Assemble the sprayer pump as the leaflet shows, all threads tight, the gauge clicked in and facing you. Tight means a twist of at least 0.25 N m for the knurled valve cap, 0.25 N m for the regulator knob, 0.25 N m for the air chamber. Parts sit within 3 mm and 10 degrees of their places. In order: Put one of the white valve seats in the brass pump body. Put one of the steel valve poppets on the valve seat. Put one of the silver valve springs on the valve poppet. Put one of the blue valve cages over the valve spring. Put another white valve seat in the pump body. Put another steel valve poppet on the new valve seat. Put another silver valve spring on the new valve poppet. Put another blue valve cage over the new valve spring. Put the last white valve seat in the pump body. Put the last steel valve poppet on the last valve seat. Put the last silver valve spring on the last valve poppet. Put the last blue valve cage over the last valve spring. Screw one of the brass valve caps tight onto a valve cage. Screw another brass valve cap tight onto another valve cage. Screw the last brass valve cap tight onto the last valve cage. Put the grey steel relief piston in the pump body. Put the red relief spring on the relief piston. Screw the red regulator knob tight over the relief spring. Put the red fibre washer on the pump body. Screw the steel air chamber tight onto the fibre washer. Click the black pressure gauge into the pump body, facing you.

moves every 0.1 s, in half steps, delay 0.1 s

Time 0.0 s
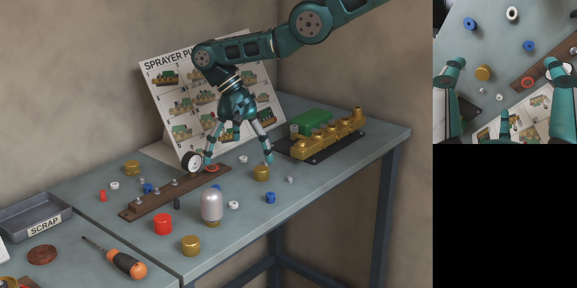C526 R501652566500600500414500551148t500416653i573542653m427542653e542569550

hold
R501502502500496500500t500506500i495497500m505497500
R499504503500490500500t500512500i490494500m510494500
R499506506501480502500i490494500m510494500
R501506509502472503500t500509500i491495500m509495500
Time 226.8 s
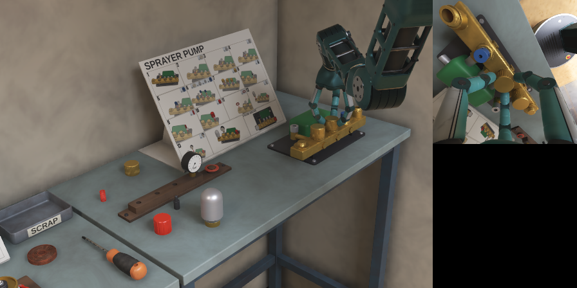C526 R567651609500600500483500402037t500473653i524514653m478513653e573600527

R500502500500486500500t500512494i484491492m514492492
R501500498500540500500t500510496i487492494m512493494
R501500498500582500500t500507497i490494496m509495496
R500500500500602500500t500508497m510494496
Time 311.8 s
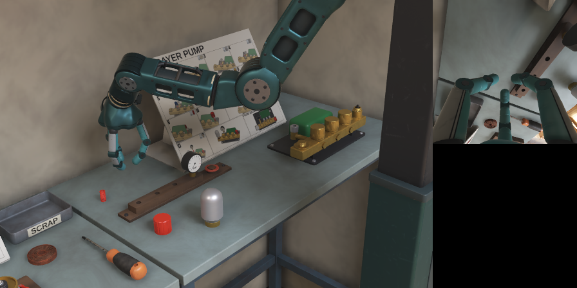C526 R430651552500600500569500428027t500478652i519511652m481511652e508593529

R437524470499488502500
R464522484500494503500
R485514493500496503500
hold
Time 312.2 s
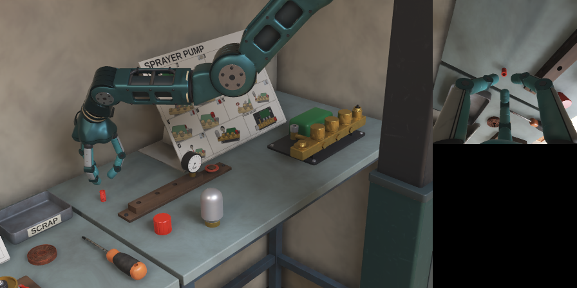C526 R421655547500600500574500432027t500478652i519511652m481511652e499587528

hold
hold
hold
hold
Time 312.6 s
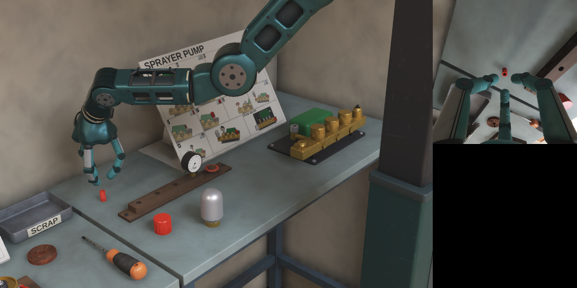C526 R421655547500600500574500433027t500478652i519511652m481511652e499587528

R499500502
hold
hold
hold
R502518501
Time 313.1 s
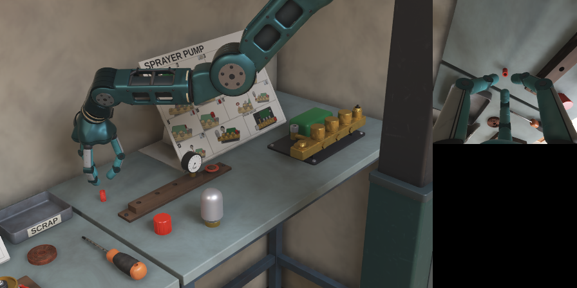C526 R421655548500600500574500433027t500478652i519511652m481511652e499587528

R502538501
R499548502
R500548500t500502500i498499500m502499500
R500534500t500504500i496498500m504498500
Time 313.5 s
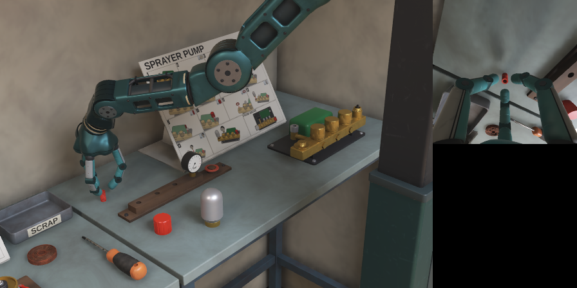C526 R421664548500600500574500433026t500479652i519511652m481511652e496584528

R501518498
Rt500504500i496498500m504498500
R500502500t500504500i496498500m504498500
Rt500504500i496498500m504498500
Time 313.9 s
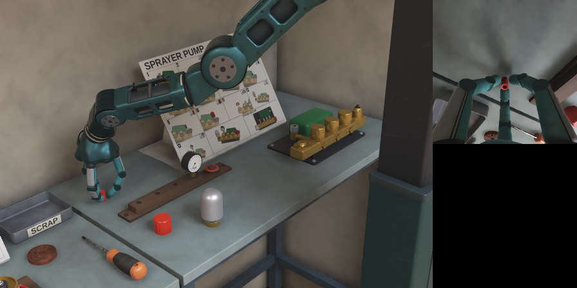C526 R421667548500600500574500433016t500484652i514508652m486508652e495583528

Rt500504500i496498500m504498500
Rt500504500i496498500m504498500
Rt500500499i499499499m501499499
Rt500505497i492495495m508495495
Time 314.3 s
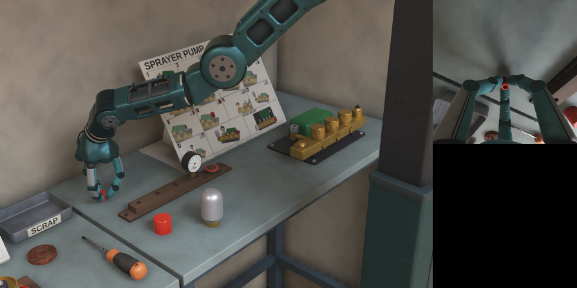C526 R421667548500600500574500433011t500486653i512507653m488507653e495583528

Rt500511494i485492490m515491490
Rt500514492i482490488m518489488
Rt500514493i483490489
R500496500t500513493
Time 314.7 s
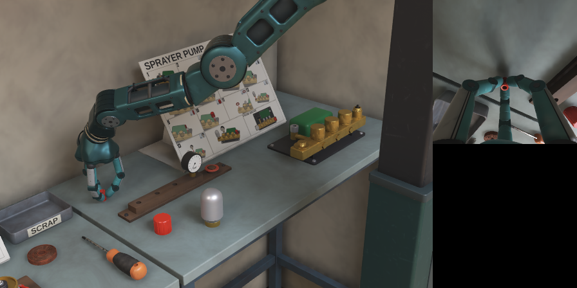C526 R421667548500600500574500433008t500488651i511506651m489506652e495583528

R502484501
R507470503500502500500
R521458512500506500500
R539454521500508500500
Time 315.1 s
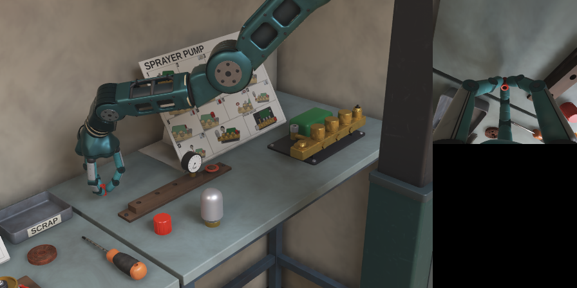C526 R423661549499600500572500431008t500488651i511506651m489506652e500588528

R563452530500512500500
R581452540500516497500
R592454546500518497500
R593458547500520500500
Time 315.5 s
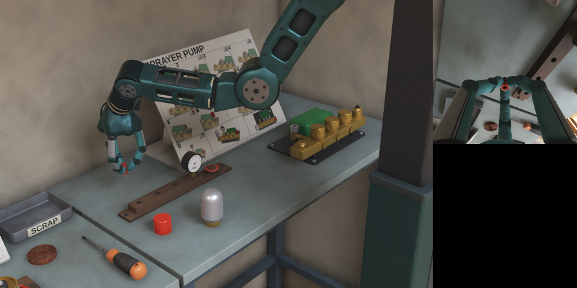C526 R439651557499600500564500424008t500488651i511506651m489506652e515598529

R593460547501520498500
R592458549500520497500
R592460549500520497500
R595464548500522497500
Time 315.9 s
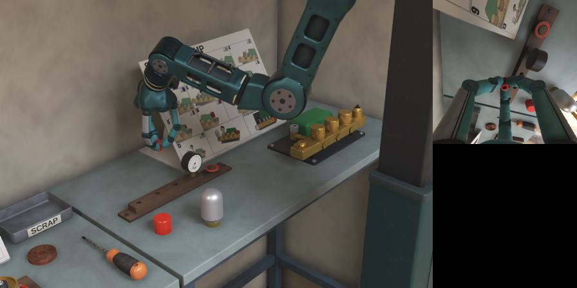C526 R459641567499600500552501415008t500488651i511506651m489506652e529603530

R596470550500526497500
R598478551501528498500
R599486552501530498500
R598494551500534497500
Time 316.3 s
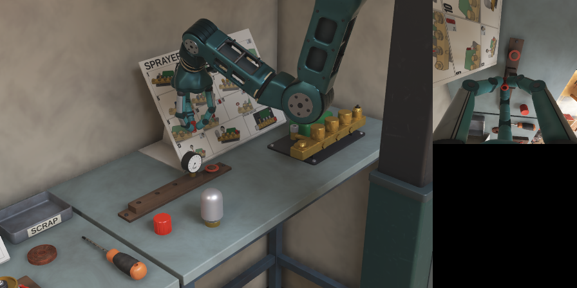C526 R481636578499600500534501406008t500488651i511506651m489506652e539605530

R599498552500536497500
R599500552501536498500
R601500551501536498500
R601500551501536498500
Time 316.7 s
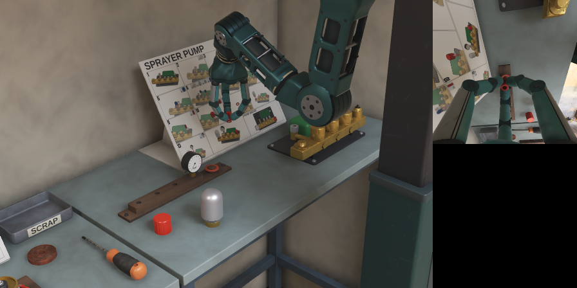C526 R503636589499600500507500400008t500488651i511506651m489506652e546606528

R599500552501536498500
R599500552501536498500i484491491m517489489
R598502551501536498500
R599502552501536498500
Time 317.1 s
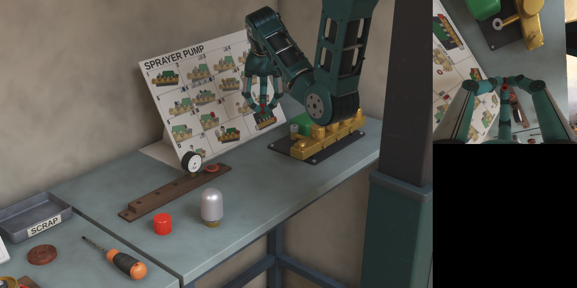C526 R525636599499600500480500402008t500488651i511506651m489506652e549606529

R599500552500534497500
R599500552500532497500
R599500552501530498500
R599500552501530498500
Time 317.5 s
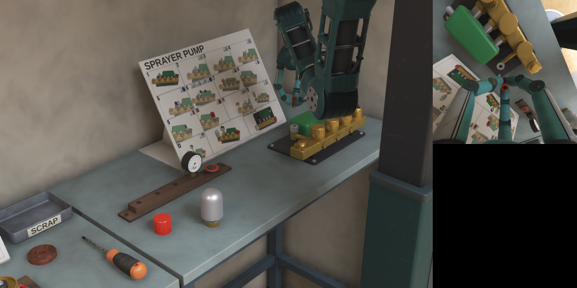C526 R546636610499600500457499410008t500488651i511506652m489506652e550605535

R599500552501528498500
R599500552501528498500
R601500553501528498500
R600500555501528498500
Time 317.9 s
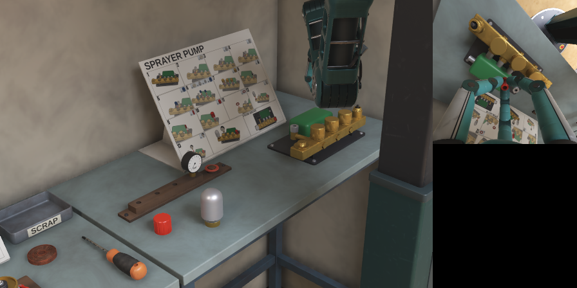C526 R568636621499600500439499421008t500488651i511506652m489506652e554603546

R595502551501526498500
R589504546501524498500
R566512533500518497500
R539516521501512498500
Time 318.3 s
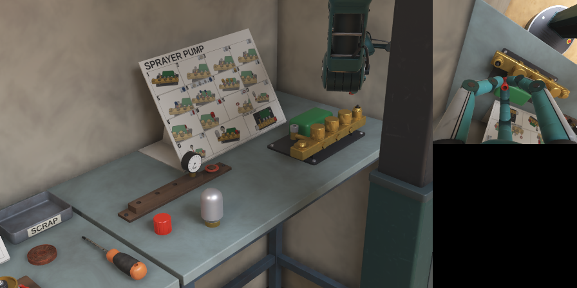C526 R587638630499600499426499433008t500488651i511506652m489506652e561598557

R517510511
hold
hold
Ri484491490m517489489
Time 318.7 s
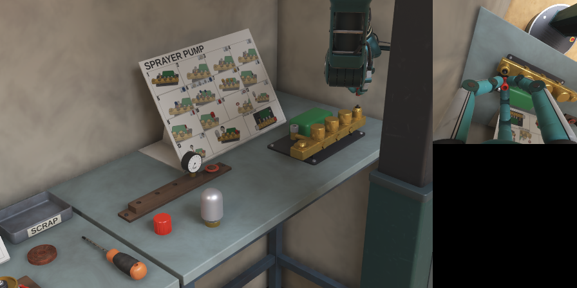C526 R589639632499600500424499435008t500488651i511506652m489506652e562598558

R500502500m517489489
R500516500m517489489
R500532500500500497500m517489489
R500536497502500494500m517489489
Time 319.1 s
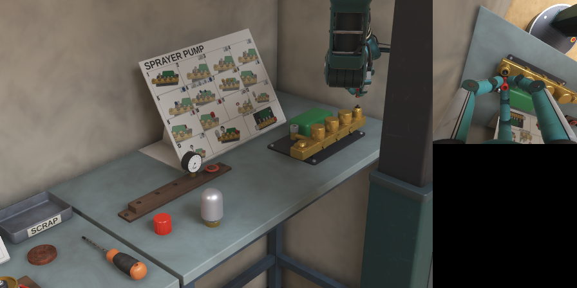C526 R589642632500600500424500435008t500488651i511506651m489506652e561598557

R497532497506500492500m517489489
R497522497509500492500m517489489
R497510497508500493500m517489489
R497504497505500494500m517489489
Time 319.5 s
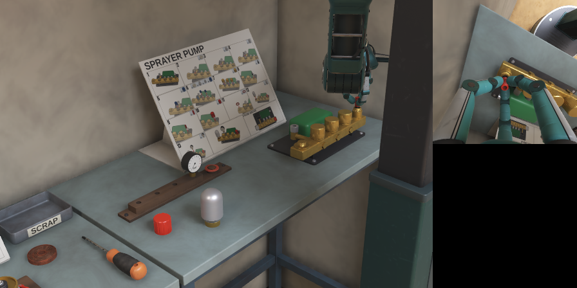C526 R589647632506600505424508435008t500488651i511506651m489506652e559600553

R498504499504500495500m517489489
R498504499m517489489
R498504499502500501500m517488489
R504502498503500513500m517488489
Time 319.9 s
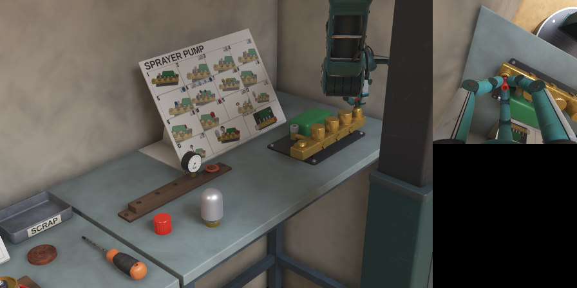C526 R589648631508599507425510435008t500487651i511506651m489506651e559601552

R508502499502498523500m517489489
R509502502492498522500m517489489
R506502505482500516500m517488489
R501502508477500502500m517488489
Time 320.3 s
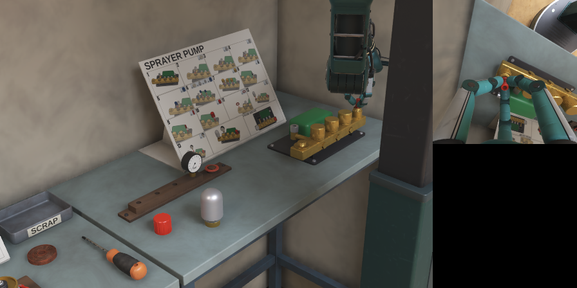C526 R590648631493600502424496435008t500487651i511506651m489506652e563599556

R497500507483500489500m517488489
R492498504492500481500m517488489
R491500498504500480500m517488489
R494500495513498487500m517488489
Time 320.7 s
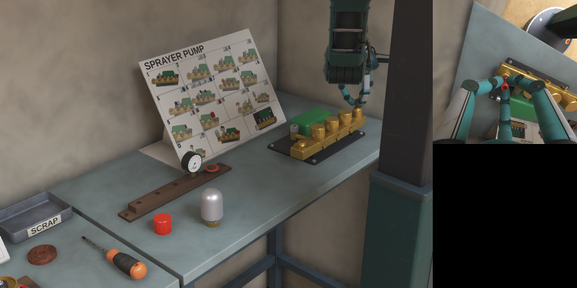C526 R589649632504600495424500435008t500487651i511506651m489506652e560598559

R498500493517498498500m517488488
R503504497508500506500m517488488
R504506501497500510500m517488488
R503504503495500509500m517488488
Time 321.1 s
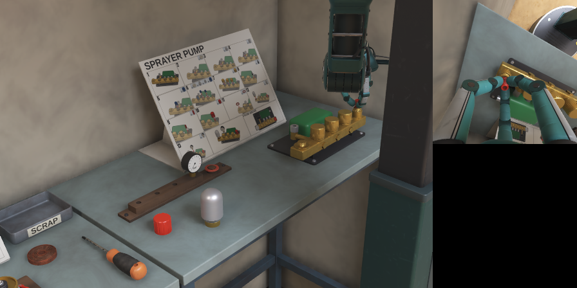C526 R589649632502600501424502434008t500487651i511506651m489506652e561599556

Rm517488488
Rm517488489
Rm517488489
Rm517488489
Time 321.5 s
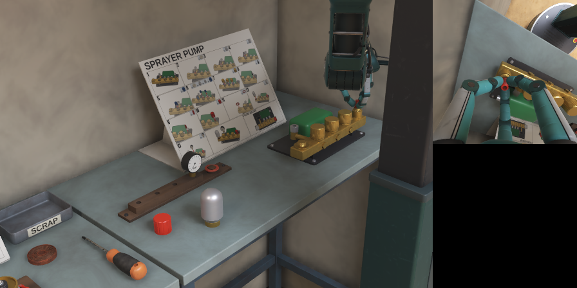C526 R589649632500600500424500435008t500487651i511506651m489506652e561599556

Rm517488488
Rt500506497i492495495m509494495
Rt500499500i499500500m501500500
Ri501500500m499500500
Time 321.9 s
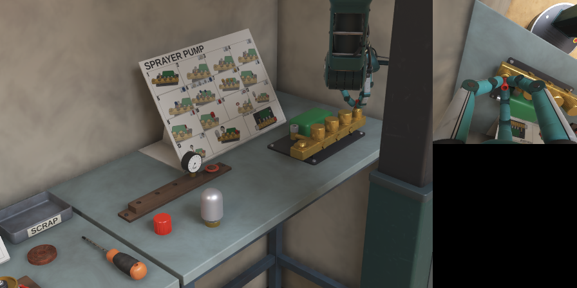C526 R589649632500600500424500435009t500487651i511506652m489506652e561599556

Rt500499500i501501500m499501500
Rt500498500i502501500m498501500
Rt500498500i502501500m498501500
Rt500497500i502501500m498501500
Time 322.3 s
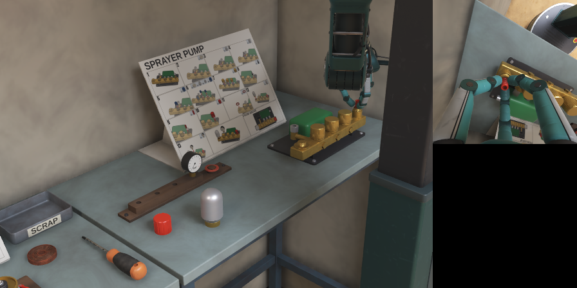C526 R589649632500600500424500435014t500484652i513508652m487508652e561599556

Rt500498500i502501500m497502500
Ri502501500
Rt500499500i502501500
R500490500t500499501
R500472500
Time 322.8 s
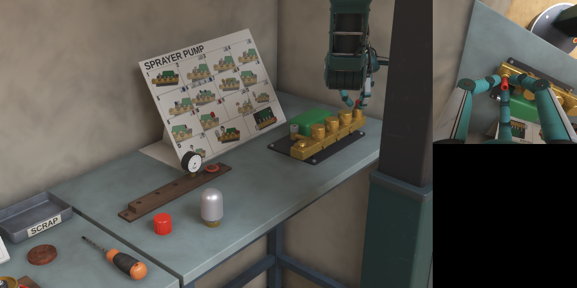C526 R589649632500600500424500435020t500482652i516509652m484509652e561599556

R494462495t500494501i506503501m495503500
R481466485500496500500t500488500i510506500m490506500
R462476467500490500500t500485500i513507500m487507500
R443486446498486499500
